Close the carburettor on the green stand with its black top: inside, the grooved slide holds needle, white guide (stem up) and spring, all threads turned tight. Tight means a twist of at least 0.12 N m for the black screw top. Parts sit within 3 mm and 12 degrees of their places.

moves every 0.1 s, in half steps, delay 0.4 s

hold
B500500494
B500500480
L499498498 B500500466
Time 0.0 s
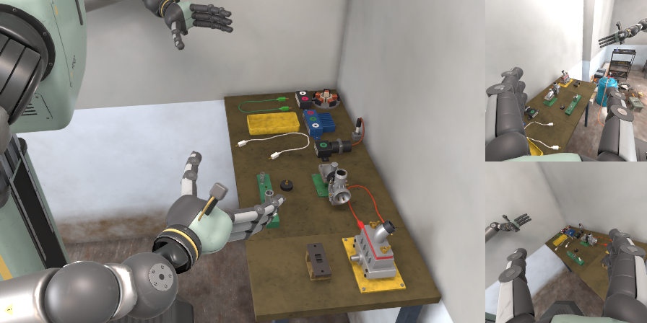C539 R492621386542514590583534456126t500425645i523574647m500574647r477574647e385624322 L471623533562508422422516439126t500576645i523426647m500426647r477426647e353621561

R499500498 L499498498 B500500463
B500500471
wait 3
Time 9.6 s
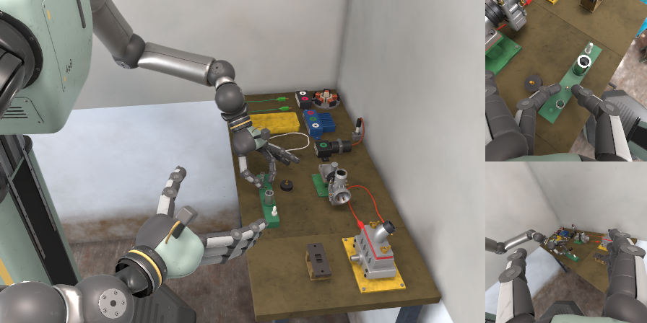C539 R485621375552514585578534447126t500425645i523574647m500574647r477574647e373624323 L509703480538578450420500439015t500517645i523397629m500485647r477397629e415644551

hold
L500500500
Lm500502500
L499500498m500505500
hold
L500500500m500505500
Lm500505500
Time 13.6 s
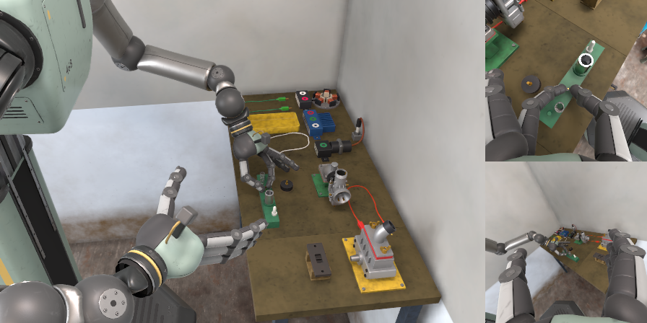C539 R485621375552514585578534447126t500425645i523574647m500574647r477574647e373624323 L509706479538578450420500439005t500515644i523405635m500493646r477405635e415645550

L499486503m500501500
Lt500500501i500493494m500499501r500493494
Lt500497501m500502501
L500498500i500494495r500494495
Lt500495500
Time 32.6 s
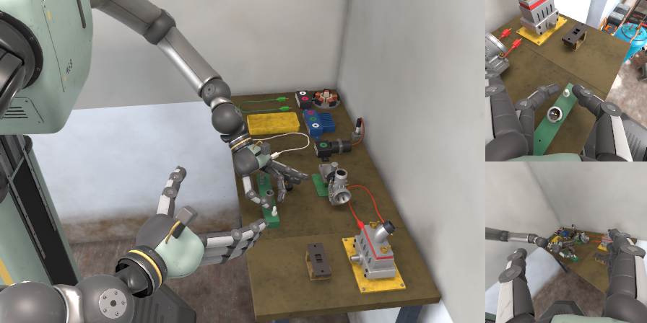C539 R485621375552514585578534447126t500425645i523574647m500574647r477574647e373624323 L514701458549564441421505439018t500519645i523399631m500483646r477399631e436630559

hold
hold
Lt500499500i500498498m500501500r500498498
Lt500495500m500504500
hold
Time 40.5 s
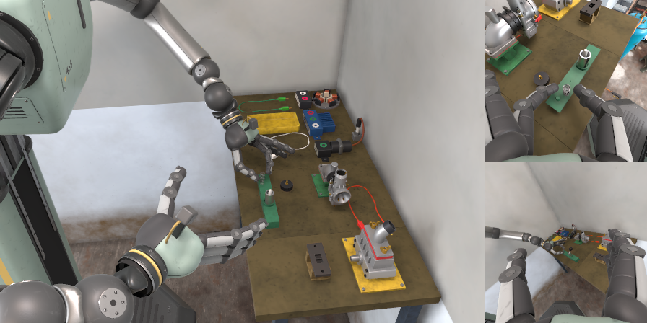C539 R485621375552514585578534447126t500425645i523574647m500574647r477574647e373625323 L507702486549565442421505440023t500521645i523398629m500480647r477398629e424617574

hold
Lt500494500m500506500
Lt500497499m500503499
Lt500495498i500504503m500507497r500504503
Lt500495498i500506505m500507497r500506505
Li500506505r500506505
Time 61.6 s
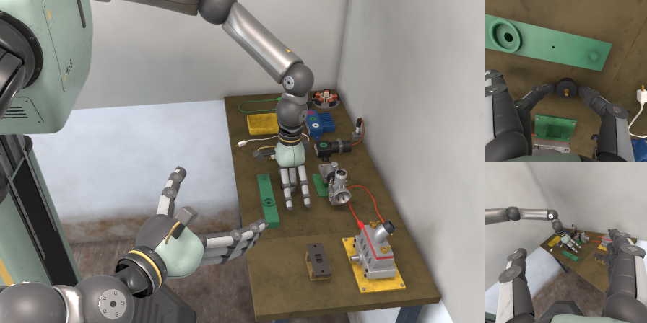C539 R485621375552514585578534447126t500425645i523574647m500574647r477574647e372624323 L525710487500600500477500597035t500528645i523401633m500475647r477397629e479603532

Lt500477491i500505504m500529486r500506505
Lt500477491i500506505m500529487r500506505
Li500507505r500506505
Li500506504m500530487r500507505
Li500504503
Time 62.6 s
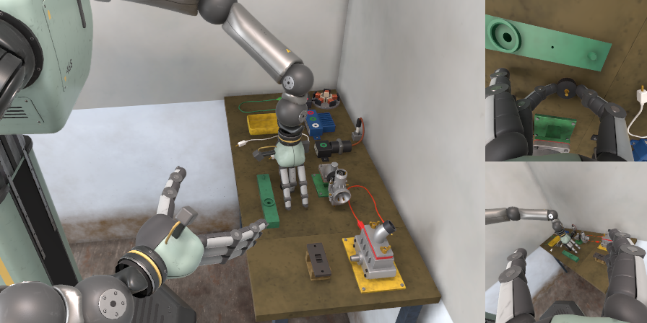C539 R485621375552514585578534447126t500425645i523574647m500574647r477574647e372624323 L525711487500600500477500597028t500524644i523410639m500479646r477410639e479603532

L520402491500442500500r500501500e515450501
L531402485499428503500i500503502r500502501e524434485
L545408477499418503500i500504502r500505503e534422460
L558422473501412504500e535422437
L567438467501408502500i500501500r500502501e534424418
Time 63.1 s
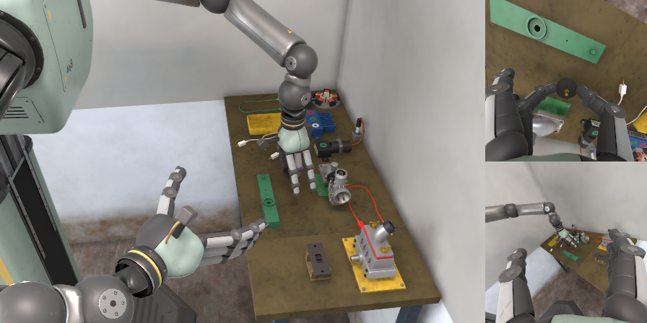C539 R485621375552514585578534447126t500425645i523574647m500574647r477574647e372624323 L527696486501600500456500590028t500524644i523417643m500479646r477414642e480598535

L571456466501406502500i500501500e526448406
L569470467500406500500e519482404
L558486471500408500500i500502501r500501500
L540500481500414500500
L524508489500428500500
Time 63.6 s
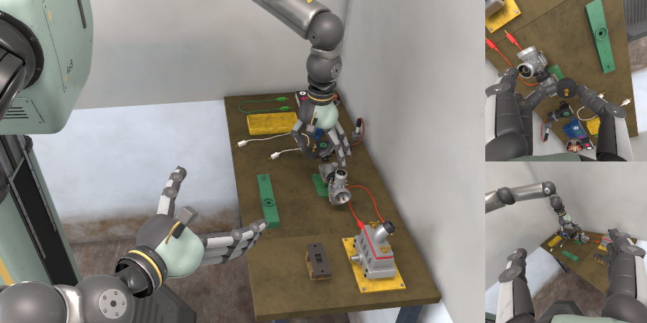C539 R485621375552514585578534447126t500425645i523574647m500574647r477574647e372624323 L544674478500600500403500522027t500524644i523421644m500479646r477419644e489575518

L511506496502454499500r500503501
L504502499501476497500
L500500500499490498500
hold
L497498503
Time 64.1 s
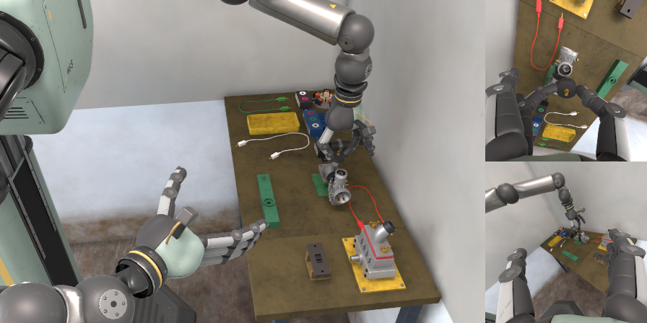C539 R485621375552514585578534447126t500425645i523574647m500574647r477574647e372624323 L555673472499600500411499454027t500524644i523422645m500479646r477420644e490580500

hold
L498500501500498500500
L499506498500494500500
L500514494500486500500
L502522489500480500500
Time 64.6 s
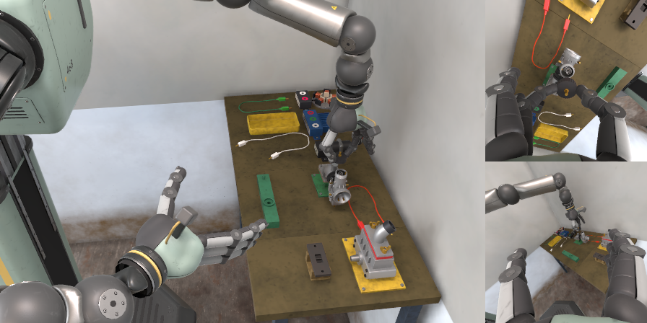C539 R485621375552514585578534447126t500425645i523574647m500574647r477574647e372624323 L555673472500600500413500450027t500524644i523423645m500479646r477422645e490581500

L504526488500480500500
L503522490500482500500e487526435
L500516494500488500500e487520452
L498514501e492516471
L495514504e494516483
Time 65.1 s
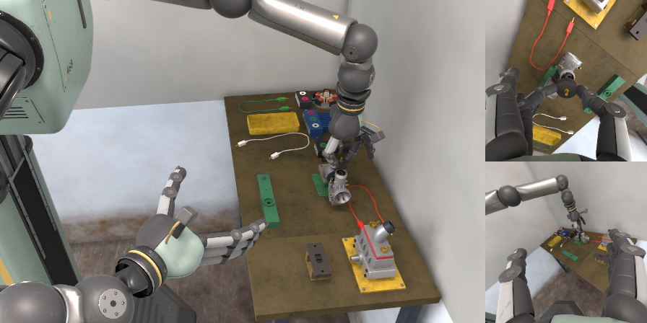C539 R485621375552514585578534447126t500425645i523574647m500574647r477574647e372624323 L556677470500600500420499441028t500524644i523423645m500479646r477422645e489584494

L495512504
L495508504
hold
hold
L494508502500526500500t500479493m500527489
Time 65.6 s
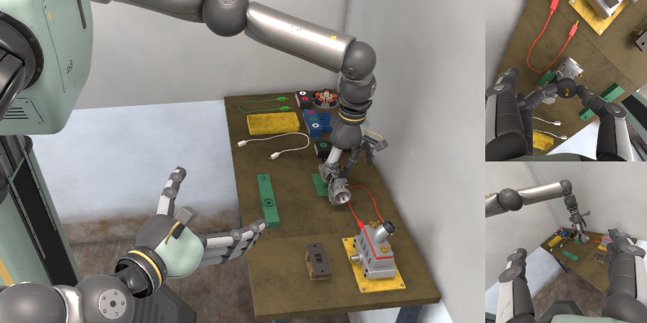C539 R485621375552514585578534447126t500425645i523574647m500574647r477574647e372625323 L557682469500600500424500435027t500525644i523423645m500480646r477422645e487589482

L494506502500554500500t500481494m500524491
L495506504500580500500t500483494m500523491e504494511
L495508504499600498500t500484495m500521493
L495506504499608498500m500520493
L493508505500610500500t500485495m500519493
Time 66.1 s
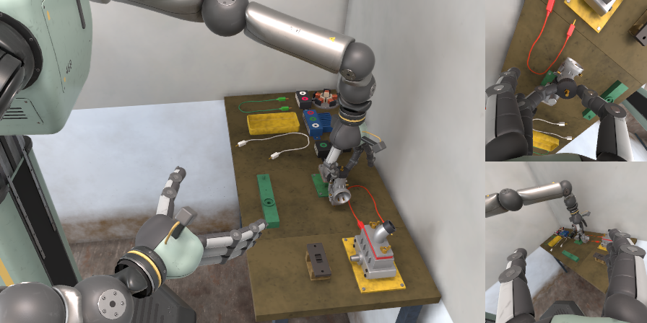C539 R485621375552514585578534447126t500425645i523574647m500574647r477574647e372625323 L557682469500600500413500450028t500525644i523423645m500479646r477422645e487588484

L493508505500612500500m500519494
L493508505500610500500
L495508504500610500500e501500496
L495506504500610500500m500521493e499510492
L495508504500612500500
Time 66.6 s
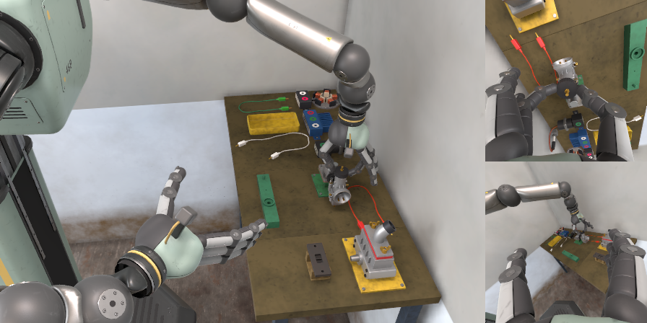C539 R485621375552514585578534447126t500425645i523574647m500574647r477574647e372624323 L557682468500600500406500535028t500525644i523423645m500479646r477422645e489584489

L496508506500610500500e501506496
L496506506500610500500e498512494
L496508506500610500500e498512494
L495508504500610500500e498510494
L495506504500610500500e497506497
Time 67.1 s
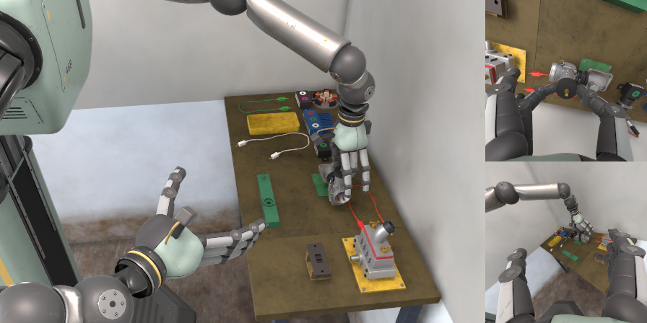C539 R485621375552514585578534447126t500425645i523574647m500574647r477574647e372624323 L557682468500600500481500598028t500524644i523423645m500479646r477422645e489581490

L495506504500612500500e499506496
L497508503500612500500
L497508503500612500500e498504494
L495506504500612500500e497510497
L495508504498610501500e499510498
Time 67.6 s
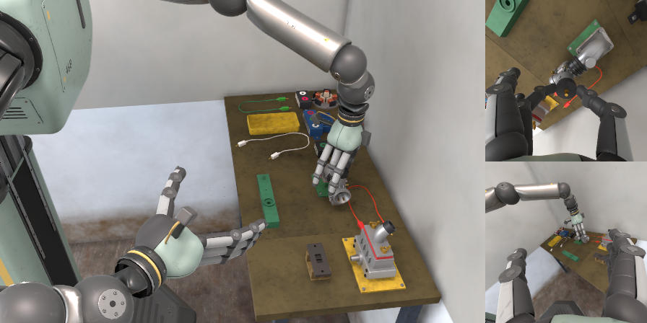C539 R485621375552514585578534447126t500425645i523574647m500574647r477574647e372624323 L557682469500600501580500561028t500524644i523423645m500478646r477422645e489581490

L495508504500610500500e501510496
L494506502499612498500e500512500
L494506502499612498500
L494508502498610501500e499504498
L494506502500612500500e500514494
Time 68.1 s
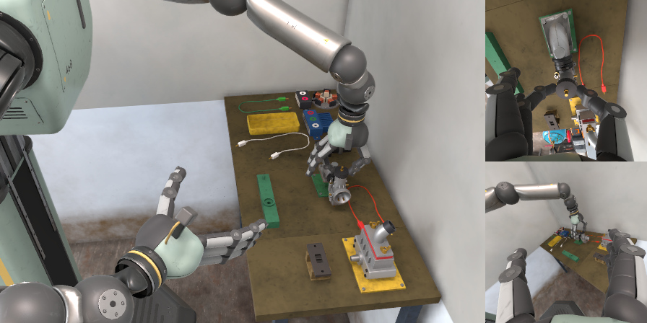C539 R485621375552514585578534447126t500425645i523574647m500574647r477574647e372624323 L557682469500600501593500464028t500524644i523423645m500478646r477422645e489581490

L494506502500610500500
L495508504498606501500e499506496
L495506504498592501500e499506498
L493508505500570500500
L493508505500540500500
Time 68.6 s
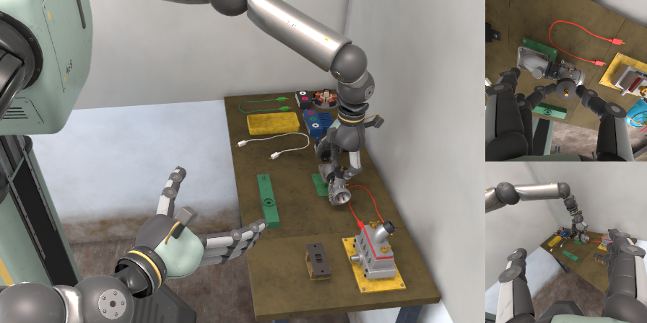C539 R485621375552514585578534447126t500425645i523574647m500574647r477574647e372624323 L557682469501600500518500402028t500524644i523423645m500478646r477422645e489581491

hold
hold
L493504505t500489497m500517495
L493500505t500496499m500506499
L495500504500498500500t500501500m500500501
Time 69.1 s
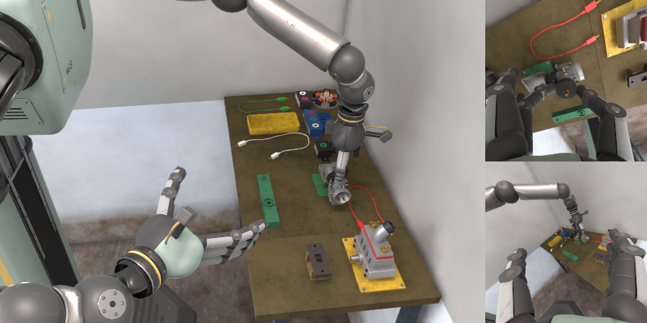C539 R485621375552514585578534447126t500425645i523574647m500574647r477574647e372625323 L557682469501600500467500406028t500524644i523423645m500479646r477422645e490580491

L494502502500494500500m500499500
L492502503500474500500
L494500502500450500500t500501500m500499500
L497500503501420502500t500503500m500498500
L496498501501400502500t500503500m500497500
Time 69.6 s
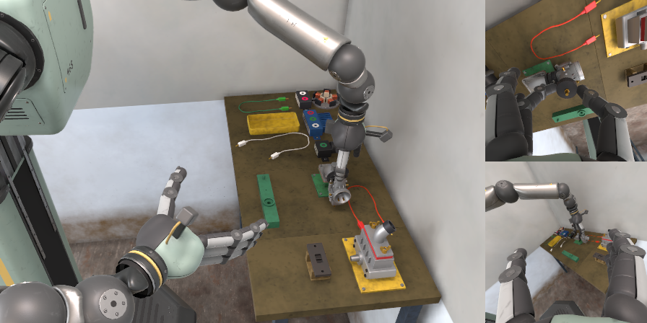C539 R485621375552514585578534447126t500425645i523574647m500574647r477574647e372625323 L557682469501600500468500405031t500526644i523423645m500478647r477422645e490579492

L496498501500392500500t500503500m500498500
L498498501500392500500t500501500i500493496m500498500r500493497
L496498501500392500500i500486492m500498500r500486492
L494498500500392500500i500481489r500486492e494514483
L494498502501392502500i500484490r500487491e495500493
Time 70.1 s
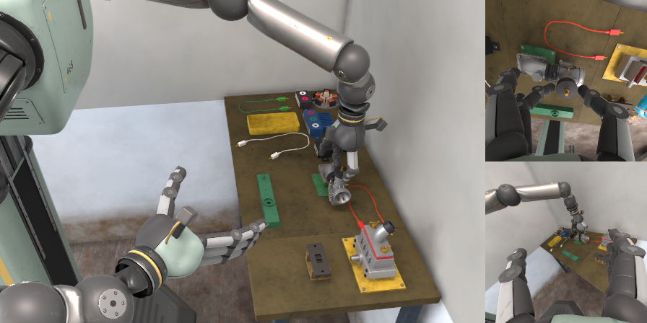C539 R485621375552514585578534447126t500425645i523574647m500574647r477574647e372625323 L557682469500600500542500409037t500529644i523423645m500474647r477422645e489584490

L497498503501390502500i500489492r500489492e497498492
L496498501500392500500r500491494e498504494
L494498502500392500500i500497497r500494496e497508492
L495498504501390502500i500498498r500497497e498502494
L497496503500392500500t500500501i500497498e501502496
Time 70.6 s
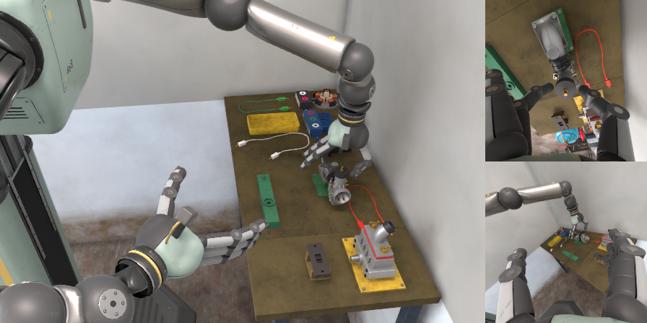C539 R485621375552514585578534447126t500425645i523574647m500574647r477574647e372624323 L557683469500600500598500478040t500530644i523402633m500472647r477406635e488587486

L497496503500390500500i500496496r500499499e498504494
L495498504501390502500i500498498r500496496e497502492
L494498502501392502500r500496496e499500496
L494498502500392500500r500496496e500502500
L495498504500390500500e499504498
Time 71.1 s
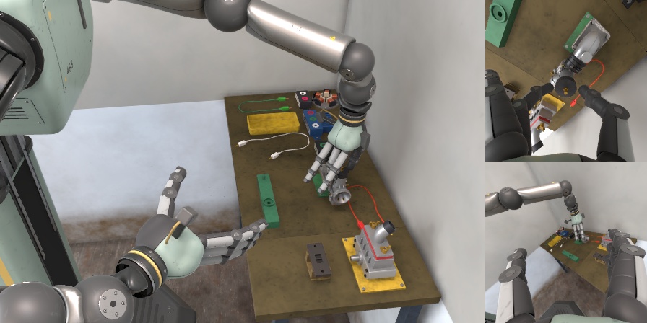C539 R485621375552514585578534447126t500425645i523574647m500574647r477574647e372625323 L557682468500600500570500572040t500530645i523399631m500472647r477401632e488588485

L496498506501390502500e498502494
L495498504501392502500e499500498
L494498502502390499500e500500500
L494498502502390499500e500500500
L495498504500390500500e499502498
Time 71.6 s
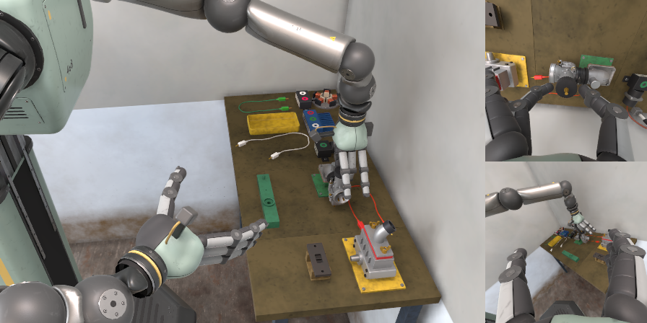C539 R485621375552514585578534447126t500425645i523574647m500574647r477574647e372624323 L557683469500600500466500594040t500530645i523398629m500472647r477400632e487588485

L495498504500392500500e499504496
L495498504500392500500e499504496
L494496502500392500500e497506492
L496496501500392500500e496506489
L494498502500412500500
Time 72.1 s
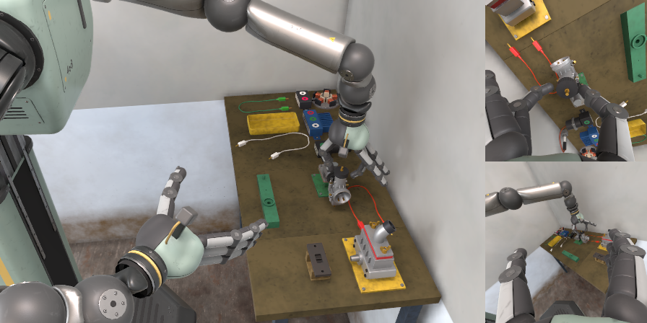C539 R485621375552514585578534447126t500425645i523574647m500574647r477574647e372624323 L557683469500600500404500529040t500530645i523398629m500472647r477400632e488588485

L494498502500434500500t500497500m500502500r500497497
L494498502500464500500t500494500m500505500
L494498502500494500500m500505500
L494498502500524500500t500498499m500503499
L497498503499552498500t500492497i500503503m500511496r500498499
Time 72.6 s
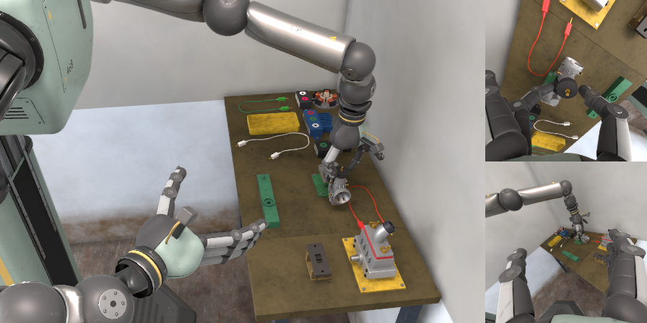C539 R485621375552514585578534447126t500425645i523574647m500574647r477574647e372624323 L557682469500600500418500442040t500530645i523398629m500472647r477400632e487589484

L497498503499580498500t500487495i500506505m500519493r500502502
L496496506500600500500t500482494i500506505m500524491r500505504
L496496506500608500500t500481493i500506505m500525490r500507505
L495498504497608499500t500479493i500506505m500526489r500507505
L496498506497608499500t500481493i500506505m500526490r500507505
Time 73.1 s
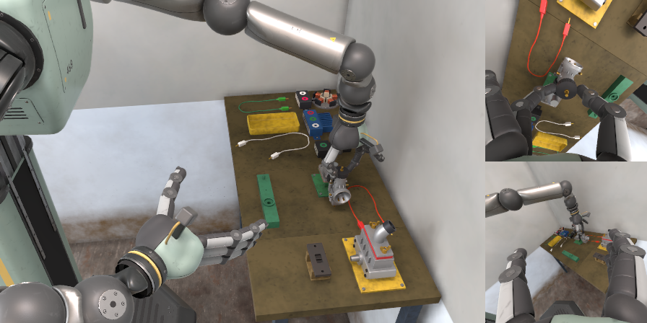C539 R485621375552514585578534447126t500425645i523574647m500574647r477574647e372624323 L557683469500600500406500465029t500525645i523400631m500478646r477401632e488587486

L496498506500608500500t500482494i500506504m500525490r500507504
L497498503500608500500t500483494m500525490r500506504e499494492
L497498503499610498500t500485495i500503502m500523491r500504502e499506496
L497498503499608498500i500504502m500522492r500504502e499508496
L497498503500608500500t500486495i500504502m500521492e498506488
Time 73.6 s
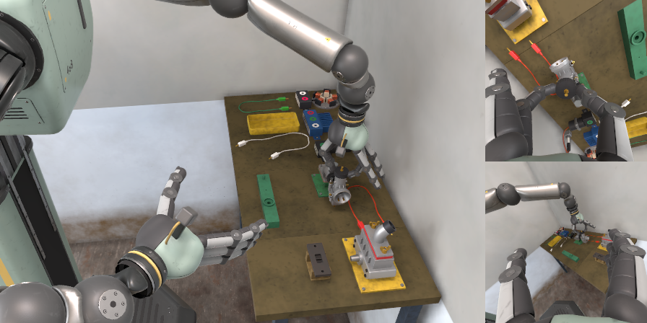C539 R485621375552514585578534447126t500425645i523574647m500574647r477574647e372624323 L557683469500600500421500561028t500523644i523409639m500478646r477411640e489581491

L497498503500610500500t500487496r500503502e498504490
L497498503499610498500i500504502m500521493r500503502e499506496
L496498501497610499500i500504502r500502501
L496498501498610501500e498504490
L496498501500610500500i500504502m500520493r500500499e500506487
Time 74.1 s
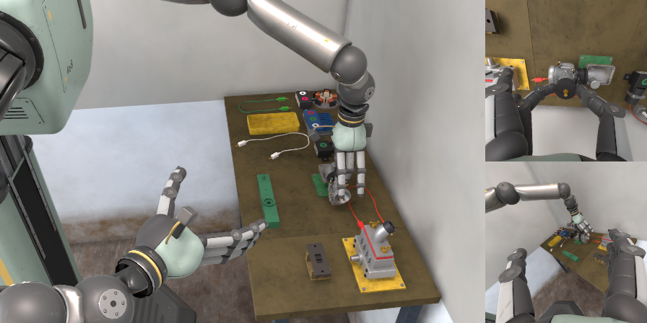C539 R485621375552514585578534447126t500425645i523574647m500574647r477574647e372624323 L557683469500600500500500600028t500523644i523415642m500477646r477417643e489581491

L496498501499610498500t500488496r500501500e501506496
L494498502499610498500m500519493r500502501e501506497
L494498502499608498500r500502501e499506498
L494498502500610500500i500501500r500502501
L494498502500610500500e499502492
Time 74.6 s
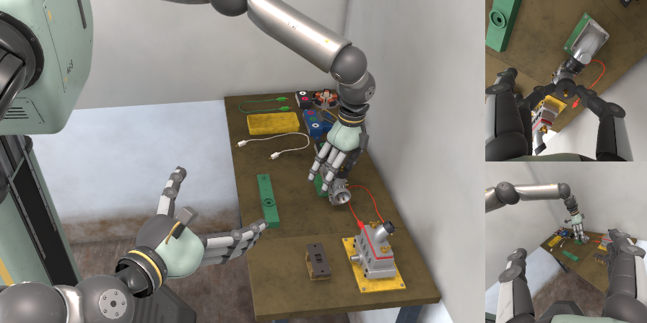C539 R485621375552514585578534447126t500425645i523574647m500574647r477574647e372624323 L557683469500600500586500551028t500524644i523420644m500477646r477420644e489581490

L494498502498610501500t500486496i500501500m500520493e498504494
L494498502498610501500t500485495m500521492e499504496
L494498502499610498500e499506498
L494498502499610498500e499506498
L494498502498610501500m500520493e498502494
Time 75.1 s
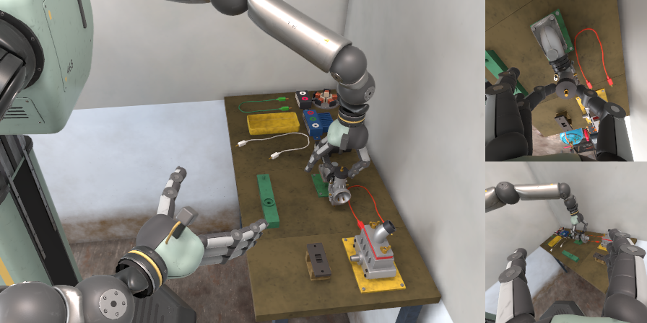C539 R485621375552514585578534447126t500425645i523574647m500574647r477574647e372624323 L557683469500600500583500445028t500524645i523422645m500478646r477422645e489581491

L494498502498606501500e498504494
L493498505500588500500
L493498505500566500500
L493498505500536500500t500486496m500519493
hold
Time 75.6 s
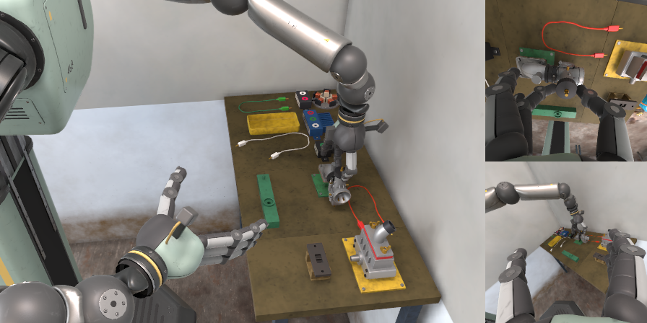C539 R485621375552514585578534447126t500425645i523574647m500574647r477574647e372625323 L557683469500600500497500400028t500524645i523422645m500478646r477422645e490581491

hold
Lt500490497m500514496
Lt500497499m500505499
Lt500501500m500499500
L495498504500494500500
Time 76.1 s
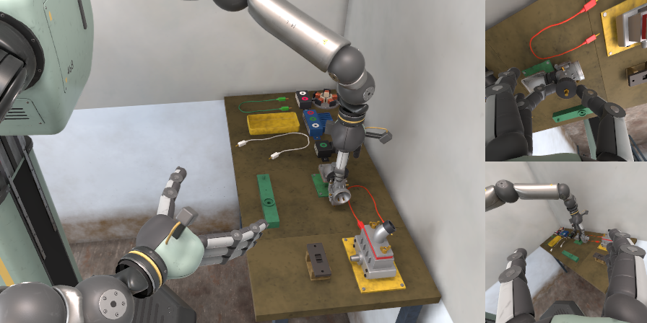C539 R485621375552514585578534447126t500425645i523574647m500574647r477574647e372625323 L557683469500600500466500406029t500524645i523422645m500478646r477422645e490579491

L495498504500472500500
L494498502500448500500t500501500m500499500
L498498501500422500500t500503500m500497500
L500498500500400500500t500503500m500496500e492534477
L498498501500392500500t500503500m500498500
L496498501500392500500i500492496m500499500r500492496
L496498501500392500500t500501500i500484491m500499500r500486492
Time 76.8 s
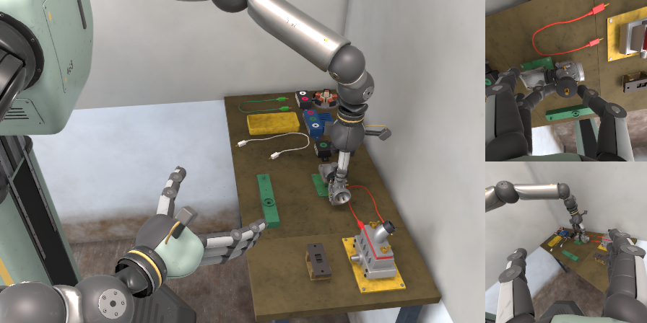C539 R485621375552514585578534447126t500425645i523574647m500574647r477574647e372625323 L557682469500600500492500400033t500527645i523422645m500476646r477422645e489581491

L496498501501390502500i500483490r500486492e492512477
L494498502501392502500i500485490r500487491e497504486
L496496501502392499500i500490493r500488491e497504491
L495498504500390500500i500493495e497508492
L497498503500390500500e499502496
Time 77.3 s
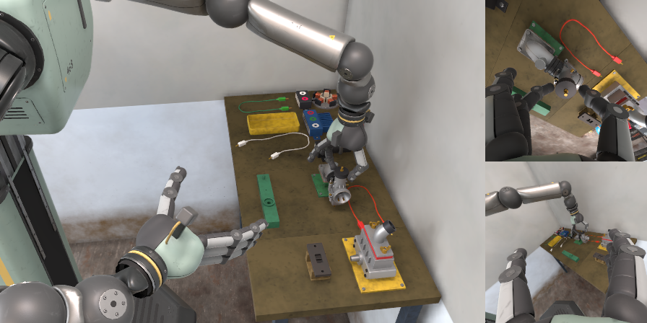C539 R485621375552514585578534447126t500425645i523574647m500574647r477574647e372624323 L557683469500600500574500433039t500530645i523415641m500473646r477415642e488587487

L497498503501392502500r500498498e499498496
L494498502501392502500i500498498e497502492
L494496502500390500500r500499499e499504496
L496498501500390500500e499502498
L495498504500392500500e501504496
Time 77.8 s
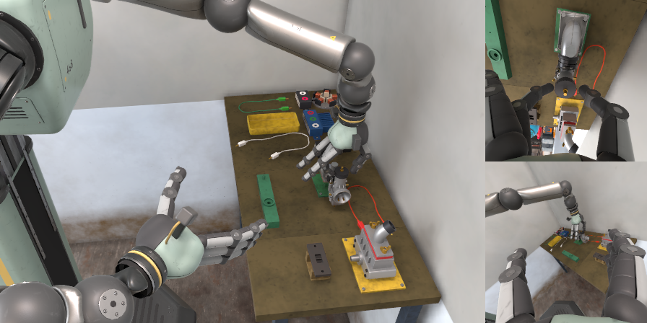C539 R485621375552514585578534447126t500425645i523574647m500574647r477574647e372624323 L557683469500600500593500538040t500530645i523399631m500472646r477399630e488587485

L495498504501392502500e498502494
L495498504501390502500e498502494
L495496504502390499500e500500500
L495498504500392500500e500502500
L495498504500390500500e499502498
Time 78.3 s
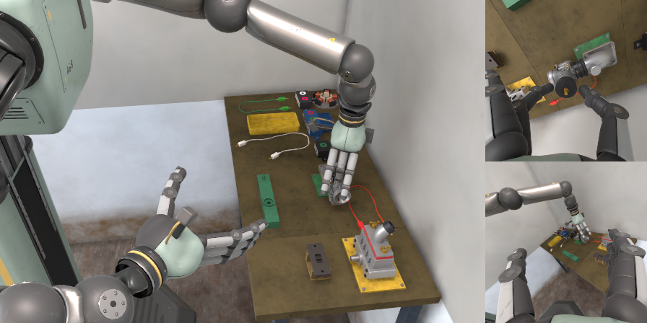C539 R485621375552514585578534447126t500425645i523574647m500574647r477574647e372624323 L557683468500600500527500596040t500530645i523399631m500472646r477398629e487588485

L494498502500392500500e501504496
L494496502500390500500e499504496
L494498502500390500500e499502496
L495498504500390500500e501498504
L495498504500392500500e499504496
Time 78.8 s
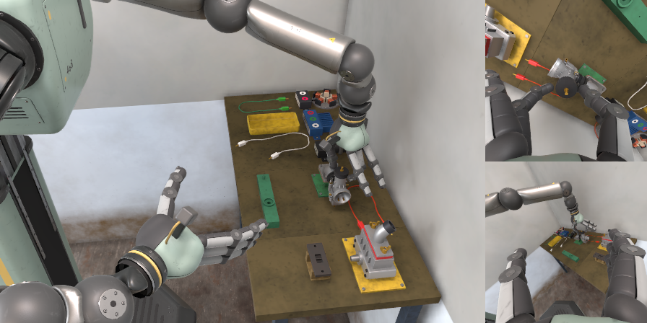C539 R485621375552514585578534447126t500425645i523574647m500574647r477574647e372624323 L557683469500600500432500573040t500530645i523399631m500472646r477398629e487588485

L495498504500396500500e497508491
L494498500500410500500e494510483
L496498501500434500500t500498500i500498498m500501500
L494498502500464500500t500495500m500505500
L494496502500494500500t500495500
